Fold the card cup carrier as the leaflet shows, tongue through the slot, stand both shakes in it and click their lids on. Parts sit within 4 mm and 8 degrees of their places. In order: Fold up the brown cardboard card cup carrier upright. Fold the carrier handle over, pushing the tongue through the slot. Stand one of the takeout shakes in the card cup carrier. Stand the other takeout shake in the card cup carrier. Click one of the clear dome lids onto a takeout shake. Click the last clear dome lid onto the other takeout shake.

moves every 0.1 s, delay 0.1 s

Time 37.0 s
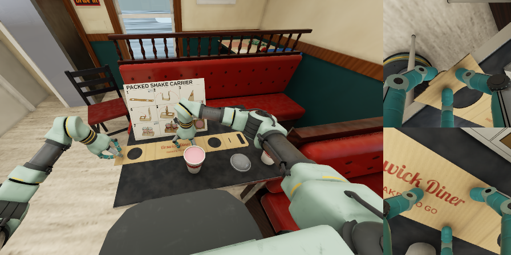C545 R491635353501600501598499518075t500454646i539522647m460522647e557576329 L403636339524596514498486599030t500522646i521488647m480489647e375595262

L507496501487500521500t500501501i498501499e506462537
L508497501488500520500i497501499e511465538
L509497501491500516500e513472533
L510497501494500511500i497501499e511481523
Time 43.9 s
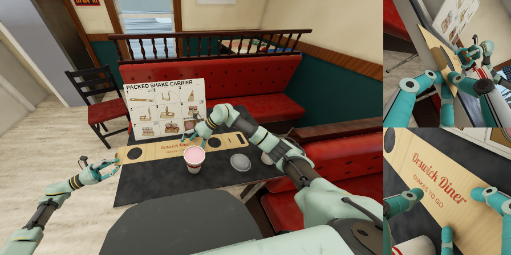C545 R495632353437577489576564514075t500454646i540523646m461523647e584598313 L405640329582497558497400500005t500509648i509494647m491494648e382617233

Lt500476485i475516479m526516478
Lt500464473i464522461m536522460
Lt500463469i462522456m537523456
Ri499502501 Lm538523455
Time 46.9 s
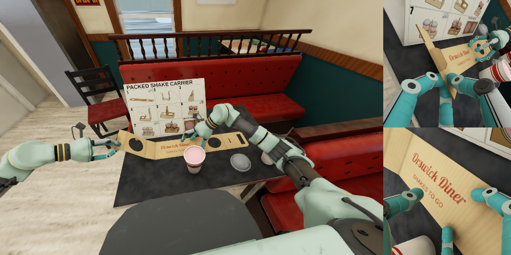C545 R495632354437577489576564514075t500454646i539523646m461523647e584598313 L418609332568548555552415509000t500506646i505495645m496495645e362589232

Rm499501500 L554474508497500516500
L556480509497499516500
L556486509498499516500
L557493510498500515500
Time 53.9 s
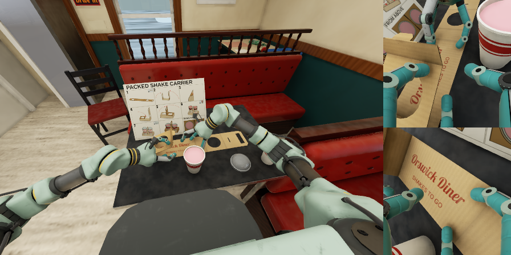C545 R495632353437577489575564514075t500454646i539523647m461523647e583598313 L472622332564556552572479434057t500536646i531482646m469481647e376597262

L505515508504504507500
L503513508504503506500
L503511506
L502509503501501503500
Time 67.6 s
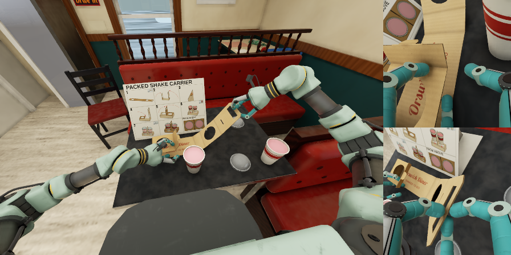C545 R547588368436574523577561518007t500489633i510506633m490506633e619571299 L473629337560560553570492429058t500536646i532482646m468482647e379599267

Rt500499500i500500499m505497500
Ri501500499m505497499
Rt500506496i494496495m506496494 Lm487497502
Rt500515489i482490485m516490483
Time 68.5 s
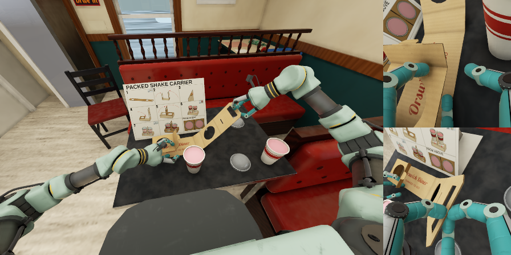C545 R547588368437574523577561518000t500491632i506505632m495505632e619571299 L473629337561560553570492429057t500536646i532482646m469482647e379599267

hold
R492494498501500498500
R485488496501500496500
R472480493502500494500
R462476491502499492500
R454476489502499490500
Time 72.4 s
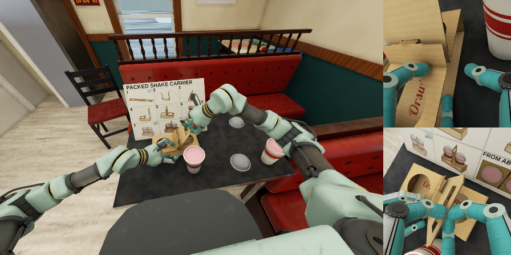C545 R492603355445580526584551520000t500491632i506505632m495505632e586582320 L474629336561560553570492429058t500536646i532482646m469482647e380599266

R494497498
R496497498
hold
R499498499
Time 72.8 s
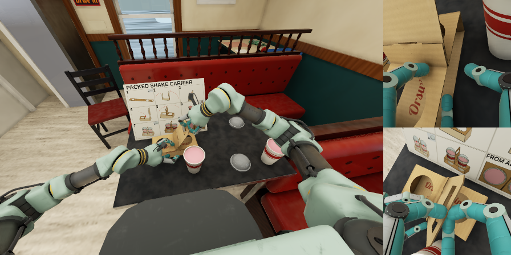C545 R490602355445580526584551520000t500491632i506505632m495505632e585582320 L474629336561560553570492429057t500536646i532482646m469482647e380599266

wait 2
R497497498500500498500e492498504 Lm486497501
R493495497501500494500e486492509
R488493496502500489500
R484491496504500485500
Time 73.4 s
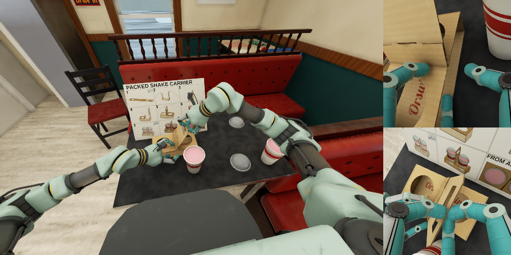C545 R490601355447581526585549520000t500491632i506505632m495505632e583581322 L474629336561560553570492429057t500536646i532482646m469482647e379599266

R481491495504500482500
R480491494504500481500 Lm486497500
R479492494504500481500 Li498501500
R479493494505500481500e456453515 Li499501501
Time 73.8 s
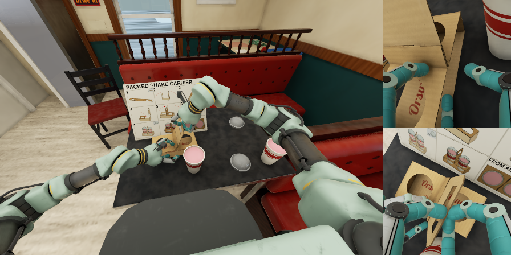C545 R485599354463588530592532522000t500492632i506505632m495505632e572570328 L474629336561559553570492429058t500536646i532481646m469482647e380599266

R479494494505500481500e455451512 Li499501501
R480495494505500481500e454450509
R483496495504500484500e457460504 Li500502501m487496500
R486497496503500488500 Li501502501m487496501
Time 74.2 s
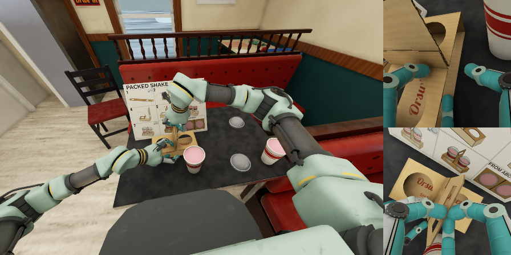C545 R479598352482592535597510524000t500492632i506505632m495505632e558555332 L474629336561559553570492429056t500536646i530481646m468483647e380599266

R492498498502500493500 Lm487495501
Li502502501
hold
R500498499500500500500
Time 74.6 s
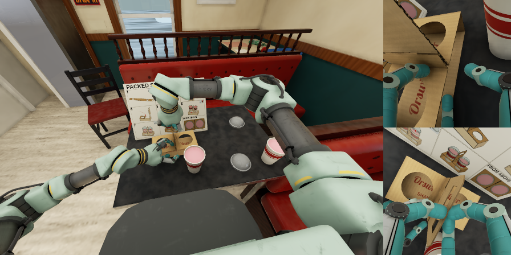C545 R476597351493593537597498524000t500492632i506505632m495505632e550547333 L474629337561559553570491429056t500536646i530481647m468482647e380599266

Li503503500
hold
Li504503500
Rt500517485i479486477m521486477
Rt500506496i492495494m508494494 L501503498m487495501
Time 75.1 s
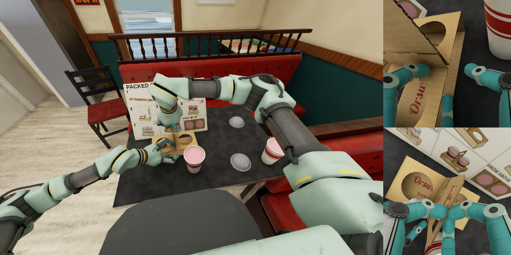C545 R475597351493593537597498524000t500491632i506505632m495505632e549547332 L474629336561559553570491429057t500536646i531481646m469482647e380599266

Rt500499500i501500500m499500500 L500500497500500500500
Rt500498500i502501500m498501500 L498497494i504504501
Rt500496500i503502500m497502500 L496493492
R501497498t500496500i503502500m497502500 L494492487500500499500i503503500
R501494497t500488500i510505500m489505500 L492492485m492497500
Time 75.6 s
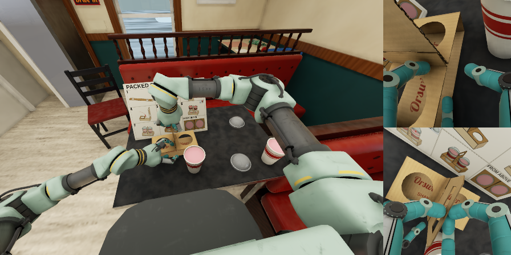C545 R475597351493593537597498524005t500488633i508506632m493506632e549547332 L473627335560559553570492429062t500536646i534484647m463480647e379598265

R502491496t500484501i515508500m484508500 L492493484i498498500m496499500
R502490495 L494493487i497497500m503501500
Rt500493500i509504501m491504500 L497495492m509503500
Lm510504499
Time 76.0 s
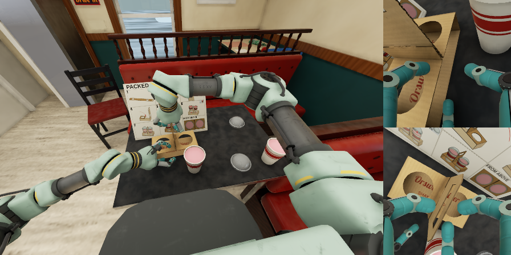C545 R476595350493593537597498524036t500473633i521513632m479513632e550545332 L470625330561559553570491429064t500536646i532483647m459478648e376597262

Lm508503499
Ri501500500
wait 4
R502498499
hold
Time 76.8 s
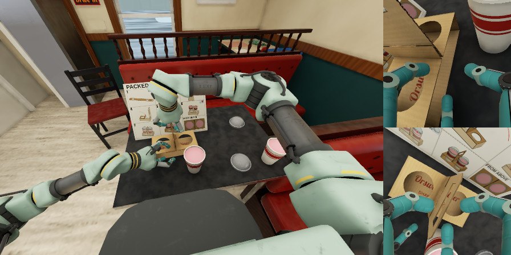C545 R476594350493593537597498524040t500472633i524514633m476514633e550545332 L470625330561559553570491429058t500536646i532482647m468482647e375597261

hold
L497491490
L492483482
L489476475
L489475474
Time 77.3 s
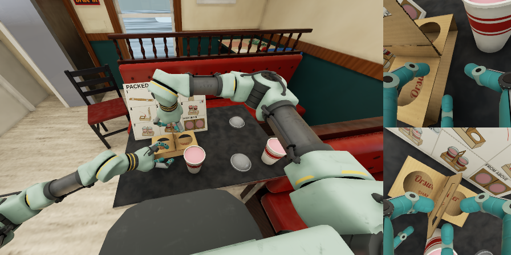C545 R476594350493593537597498524040t500472633i524514633m476514633e550545332 L469623328561559553570491430058t500536646i532482647m468482647e374595259

L492482481
L496489489e494489496
hold
hold
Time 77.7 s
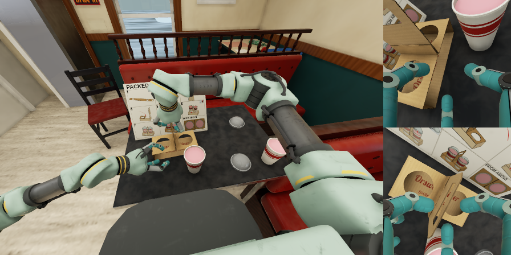C545 R476594350493593537597498524040t500472633i524514633m476514633e550545332 L465617321561559553570491430058t500536646i532482647m468482647e369591256

hold
hold
hold
R502493496t500496500i504502500m496502500 L502491499498501502500t500505501i504498500m497498500
R504487494t500493505i511506510m489506510 L503482498494502505500t500513501i511494500m489494500
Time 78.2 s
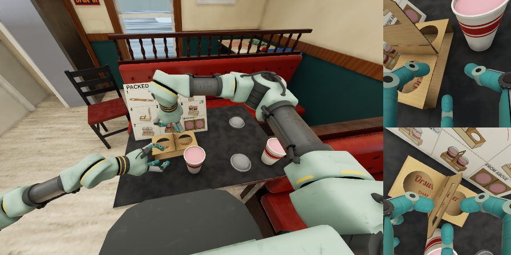C545 R476595350493593537597498524040t500472633i524514633m476514633e550545332 L465617321561559553570491429058t500537646i532482647m468482647e369590256

R515478492501500502500t500484513i517510514m483510514 L504469498490503509500t500521501i518489500m482490500
R529472490502499503500t500478512i520511511m478513512 L505460496486504511500t500525500i523487500m477487500
R546470490503499505500t500472508i523513506m477513506 L505454496484504513500t500525499i524486499m476486499
R558473490504498506500t500472503i524514502m476514502e564495491 L507452495483505514500t500518499m483490499
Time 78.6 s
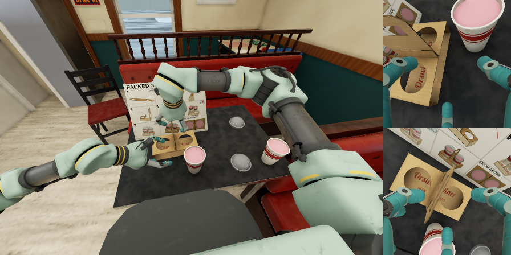C545 R481588348491592538597499524081t500453645i542524646m457525646e555541332 L466608320557570544569489428103t500560647i551471648m449471647e370583264

R566480491505498506500t500478500e573505487 L509453495483505514500
R568487491505498506500t500487499m490506499e578509481 L514456496483505514500m497498500
R569493491505498506500i504502499e580513474 L524463498483505514500
R569496491505498507500t500498500e582516466 L536473500484504513500
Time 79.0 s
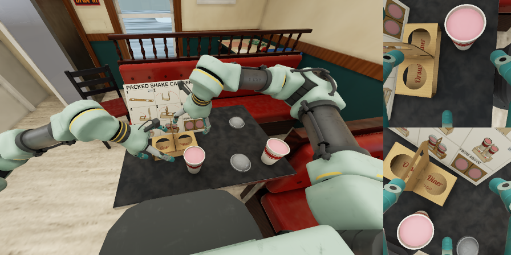C545 R501582345483589543596505526130t500427646i563536647m437537647e576541328 L469594319547584526567486427132t500574647i564463646m436463646e376565280

R570498491505497507500e581521458 L548489503487504511500
R570499491505498507500 L556504506491502508500
R570499491505498507500 L559517507494502505500
R569500491505498507500 L557522507
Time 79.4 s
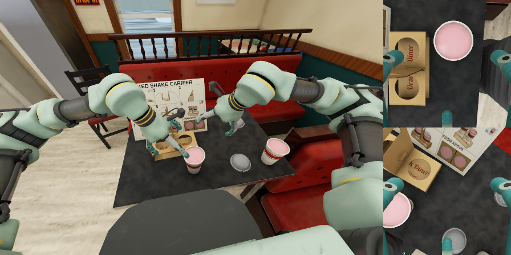C545 R524582343475584547595512530132t500426646i564537646m436537646e603547315 L483592320537592512566483427132t500574646i564463646m436463647e393554297

R568499490506497507500 L548521506498501501500
R566499490506498506500 L537517504499500501500
R557498491505498505500 L522510502
R544498493504499504500
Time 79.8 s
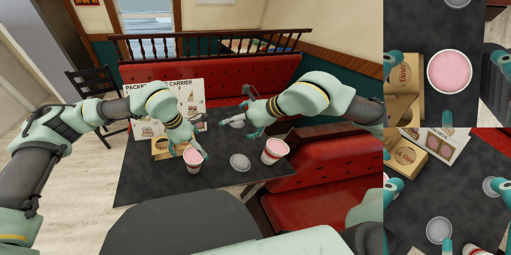C545 R543582341468580551593517533132t500426647i564537646m436537646e627552291 L497598322535593508566482427132t500574646i564463646m436463647e409557306

R526498496502499503500
R512498498
hold
hold
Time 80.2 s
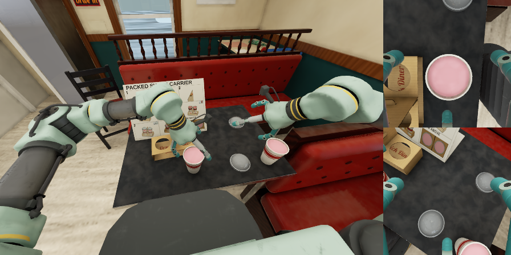C545 R555581340464577553592519535132t500426647i564537646m436537646e635551275 L500600323535593508566482427132t500574646i564463646m436463647e411557307

hold
hold
hold
hold
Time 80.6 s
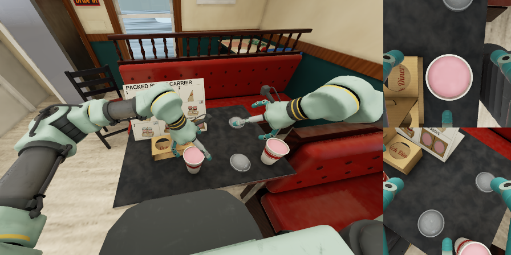C545 R555582340464577553592519535132t500426647i564537646m436537646e636551274 L500600323535593508566482427132t500574646i564463646m436463647e411558307

R497499499 L498499498
hold
hold
hold
hold
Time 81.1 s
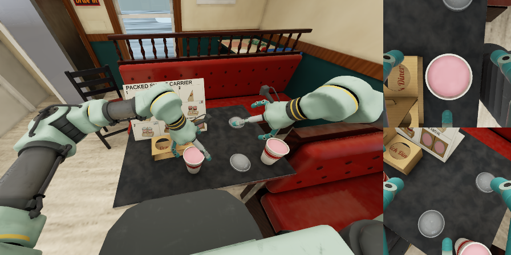C545 R555582340464577553592519535132t500426647i564537646m436537646e635551275 L500600322535593509566482427132t500574646i564463646m436463647e411558307

R499498498 L499506498t500494500i495503500m504502500
L500514497
L500522496m504502500
L500526496t500498500i495503500m504502500
L500527496t500499500m504502500
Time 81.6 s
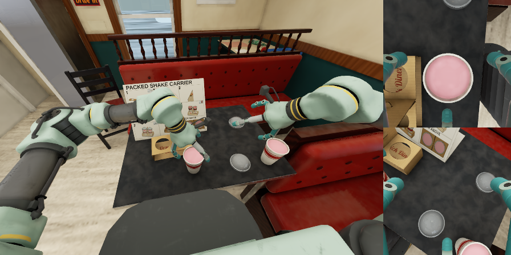C545 R554582340464577553592519535132t500426647i564537646m436537646e635551275 L500603322535593508566482427122t500569646i559466646m440465647e411560307

L499527497t500498500m504502500
L499524498t500497500
L499520498t500498501i495503501m504503501e500518497
L499513499t500487501i482510501m518511501
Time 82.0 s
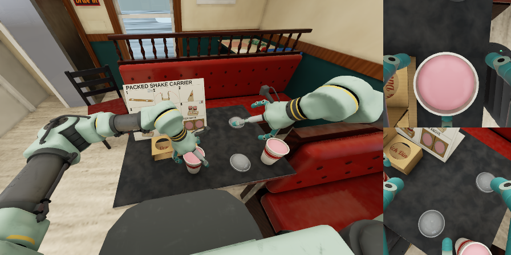C545 R554582340464577553592519535132t500426647i564537646m436537646e635551275 L500613321535593508566482427115t500566647i556468646m444467647e411566306

Lt500497501i496503501m505503501
Lt500501499i505497499m496498499
Lm490494499
hold
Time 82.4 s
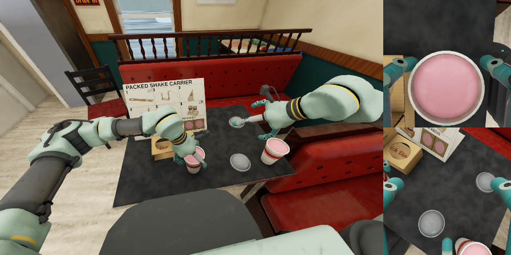C545 R555581340464577553592519535132t500426647i564537646m436537646e635551275 L500616321535593509566482427100t500561648i549472648m451472648e411569305

hold
Lt500489500i492505500m507504499
Lt500483500i489506500m509505499
Lt500487500i489506500m510505500
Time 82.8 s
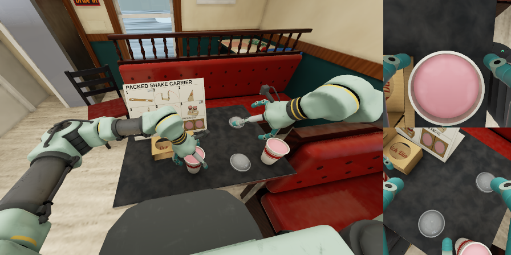C545 R555581340464577553592519535132t500426647i564537646m436537646e635551275 L500616321535593509566482427113t500564646i556468646m445468647e411569305

Li489506500m511506500
Li490506500m511506500
Lt500499500i495503500
Lt500495500i501500500m499500500
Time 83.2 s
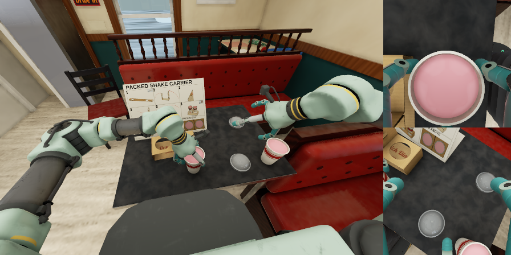C545 R554581340464577553592519535132t500426647i564537646m436537646e635551275 L500616321535593508566482427084t500550647i543475646m456474647e411569305

Lt500497500i495502500m505503500
Lt500491499i486507498m513507498
Lt500486498i478512496m522513496
Lt500485498i478513495m522513495
hold
Lt500486498
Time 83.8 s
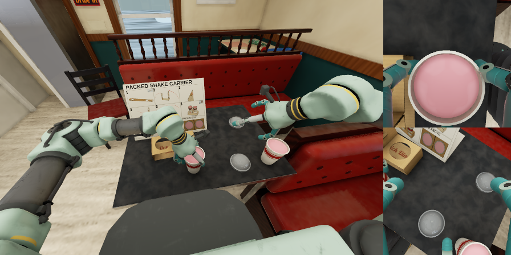C545 R555581340464577553592519535132t500426647i564537646m436537646e635551275 L500616322535593509566482427079t500548646i540477647m458476647e411569305

hold
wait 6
L500493498m522511496
L499487498
L498474497
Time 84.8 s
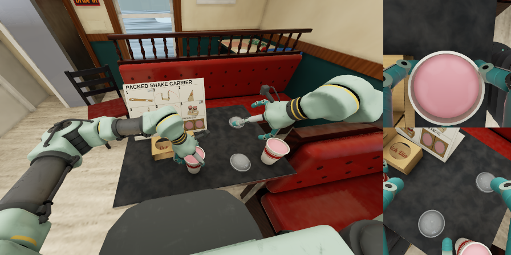C545 R555581340464577553592519535132t500426647i564537646m436537646e635551275 L500615321534594508566482427079t500547646i540476647m458476647e411569305

L495461496
L491449494
L489442492
L487440490
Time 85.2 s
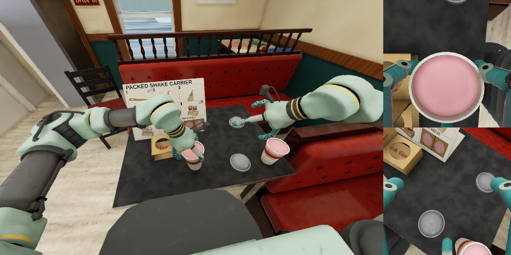C545 R554581340464577553592519535132t500426647i564537646m436537646e635551274 L499604320535593509566482427078t500547646i540476647m459476647e410562306

L488440490e492463498
L487441490e493465497
L486441491
L481442495
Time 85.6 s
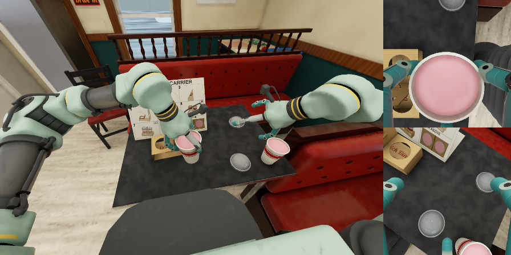C545 R555581340464577553592519534132t500426647i564537646m436537646e635551275 L495584318535593509566482427078t500547646i540476647m459476647e407549306

L475446499
L466455508
L459465515
L453479523
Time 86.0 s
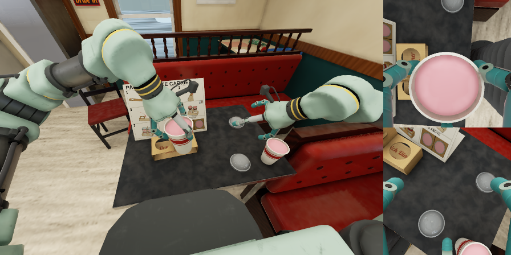C545 R554581340464577553592519535132t500426647i564537646m436537646e635551275 L487568318535593509566482427078t500547646i540476647m459476647e402538302

L452491528
L454505531
L458516532
L466529531
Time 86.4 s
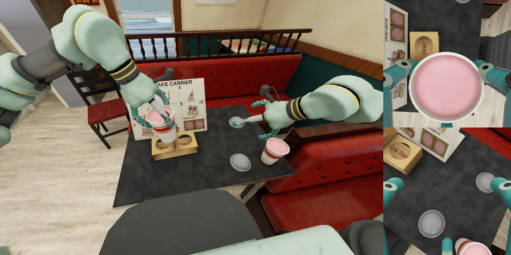C545 R555581340464577553592519535132t500426647i564537646m436537646e636551275 L472566328535593508566482427078t500547646i540476647m459476647e392536296

L473537530i480514494
L481545527
L487548526e500533503
Re499500502 L490550524
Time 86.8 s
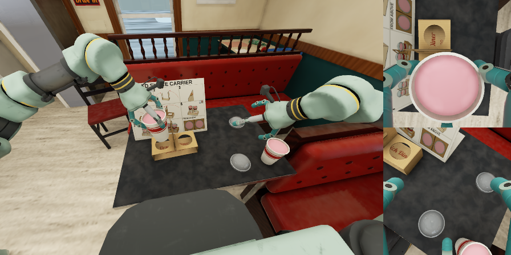C545 R555581340464577553592519535132t500426647i564537646m436537646e636551274 L463579338535593508566482427078t500547646i540477647m459476647e388542293

L493550522
L494542518
L495533514
L496519508
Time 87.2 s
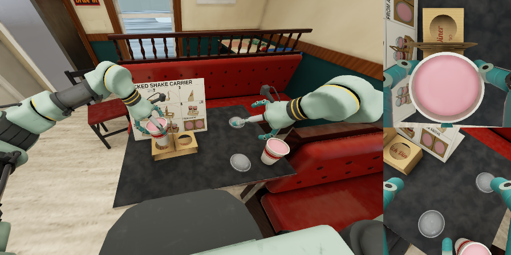C545 R555581340464577553592519535132t500426647i564537646m436537646e636551274 L461596345535593508566482427078t500547646i540477647m460476647e388553294

hold
hold
hold
hold
L501500498500500503500
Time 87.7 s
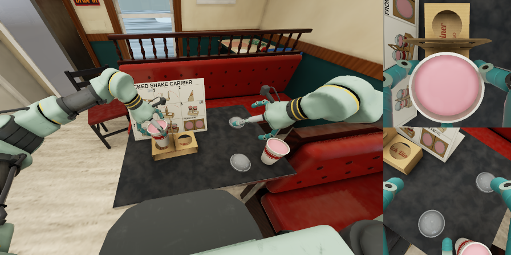C545 R555581340464577553592519535132t500426647i564537646m436537646e636551274 L460600347535593508566482427078t500547646i540477647m460476647e389556295

L502504499500500507500
L503512499499500509500
L503520499499500508500
L502527498
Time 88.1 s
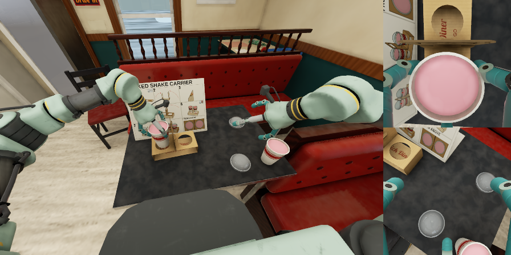C545 R555581340464577553592519535132t500426647i564537646m436537646e636551274 L461602347528596508567486427078t500547646i540477647m460476647e391554296

L500530498
L499526498
L499519498
L499512498
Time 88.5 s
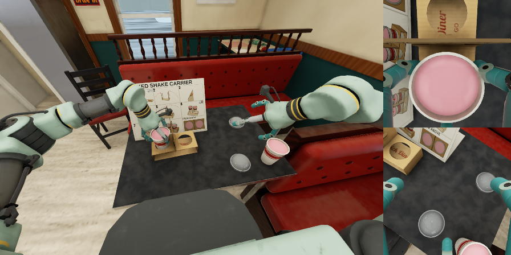C545 R555581340464577553592519535132t500426647i564537646m436537646e636551274 L461612347525596507567488427078t500547646i540477647m460476647e393559297

L499507499
hold
L499500499
hold
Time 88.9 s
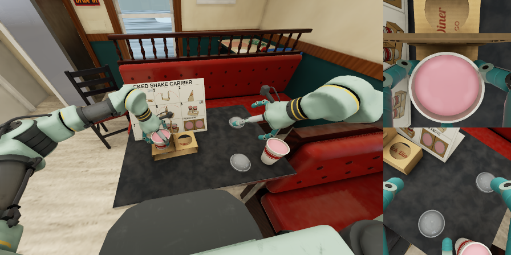C545 R555581340464577553592519535132t500426647i564537646m436537646e636551274 L461615347525596507567488427078t500547646i540477647m460476647e393561297

hold
L499500499t500493499i490507498m511505498
Lt500499500i499500500m500500501
Lt500502500i501499500m499499500
Lt500503500i502499500m497499500
Lt500503500i503498500m497498500
Lt500507500i507496500m493496500
Lt500514500i512493500m489494500
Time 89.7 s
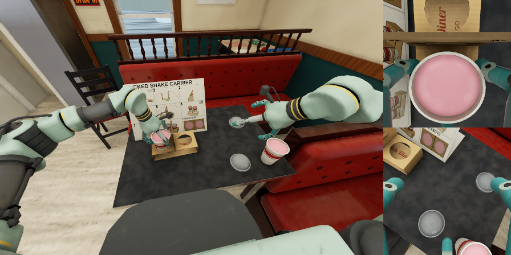C545 R555581340464577553592519535132t500426647i564537646m436537646e636551274 L461615347525596507567488427085t500551646i543475647m457474647e393561297

Lt500511500i510495500
Lt500506500
hold
hold
hold
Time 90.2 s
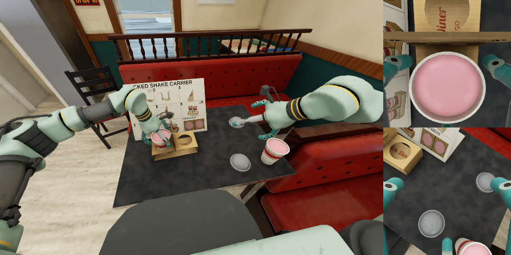C545 R555581340464577553592519535132t500426647i564537646m436537646e636551274 L461615347525596507567488427108t500562646i554469647m447469647e393561297

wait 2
R509496497497502499500 L500492498t500508500i507496500m493496500
R521493496494505498500 L499484498t500512500i510494500m489494500
R539491493489509498500 L497472498e499486501
R551493491486512497500 L493463497501500500500e496482499
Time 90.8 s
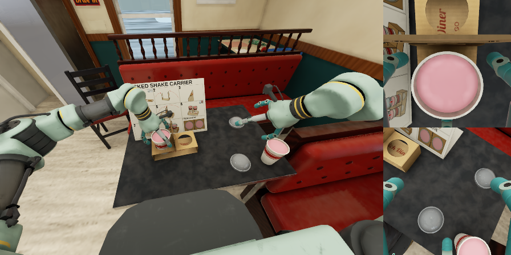C545 R559581339466579551593520531132t500426647i564537646m436537646e636551273 L461613347525596507567488427125t500571647i561465647m439465647e393560297

R557506490484513497500 L483459491503499501500
R555522490485513496500 L473459484506499501500i501499500
R550538491486512496500 L461466476510497501500
R545545492487511496500 L453473470513497501500
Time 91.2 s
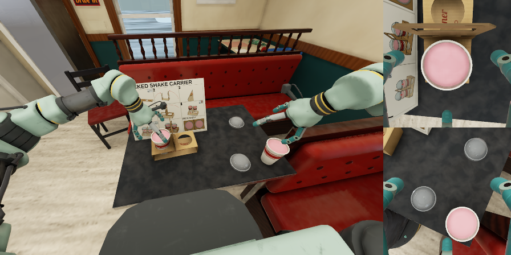C545 R577584336476588541597520514132t500426647i564537646m436537646e639549264 L456600344524596512568492427132t500574646i564463647m436463647e388554294

R536541493489509497500 L448478466515496501500
R528533495492507498500 L447480465516496501500
R517520496 L448481465517496501500
R508510497498502499500 L448481465517496501500
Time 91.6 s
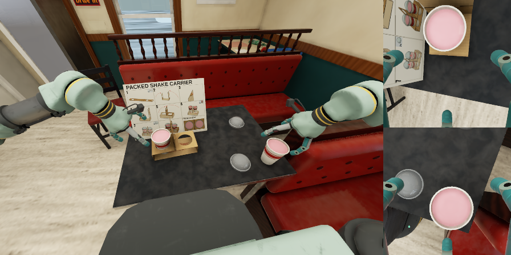C545 R589598335482593532598518502132t500426647i564537646m436537646e640549258 L439593335522593529571505430133t500574646i564463647m436463647e372551279

R502502498 L448481465517495501500
L448481464516495501500
L448482464516495501500
L449482465516496501500
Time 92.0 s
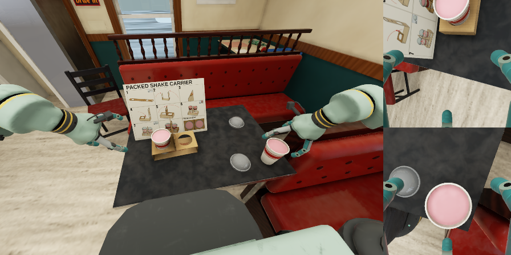C545 R591599334483593531598518501132t500426647i564537646m436537646e641549258 L422587324519586548575519436133t500574646i564463647m436463647e359551256

L456484470514497501500
L466487476511498501500
L479492486
L490496493503499500500
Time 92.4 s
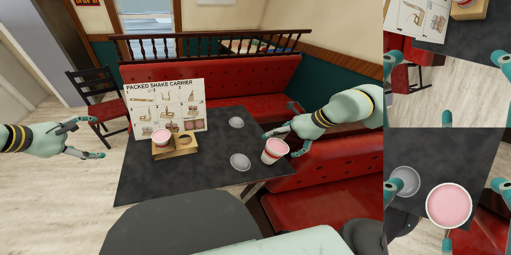C545 R591599335483593531598518501132t500426647i564537646m436537646e641549258 L410582316517578560577528442133t500574646i564463647m436463647e353550230

hold
hold
hold
hold
